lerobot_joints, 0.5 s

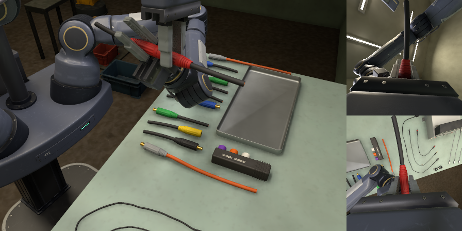R joints -44 51 4 34 -32 110 38, 500 58 351, 13 -19 -97, -1 -98 19, 26. L joints 35 72 70 95 59 78 133, 420 31 392, -34 -53 77, -1 -82 -57, 20. Torso joints 478. Camera 776 -342 640, -42 62 -66, 82 57 1
{"right_j1.pos": -43.5, "right_j2.pos": 51.3, "right_j3.pos": 4.1, "right_j4.pos": 34.4, "right_j5.pos": -31.6, "right_j6.pos": 109.8, "right_j7.pos": 38.3, "right_grip.pos": 23, "left_j1.pos": 34.9, "left_j2.pos": 72.5, "left_j3.pos": 70.3, "left_j4.pos": 95.5, "left_j5.pos": 58.9, "left_j6.pos": 78.0, "left_j7.pos": 132.9, "left_grip.pos": 19, "t1.pos": 478.2}

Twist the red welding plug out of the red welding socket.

{"right_j1.pos": -53.0, "right_j2.pos": 59.6, "right_j3.pos": -27.9, "right_j4.pos": 25.8, "right_j5.pos": -15.6, "right_j6.pos": 115.3, "right_j7.pos": 27.4, "right_grip.pos": 23, "left_j1.pos": 34.8, "left_j2.pos": 72.4, "left_j3.pos": 70.3, "left_j4.pos": 95.4, "left_j5.pos": 58.9, "left_j6.pos": 78.0, "left_j7.pos": 132.9, "left_grip.pos": 0, "t1.pos": 478.0}
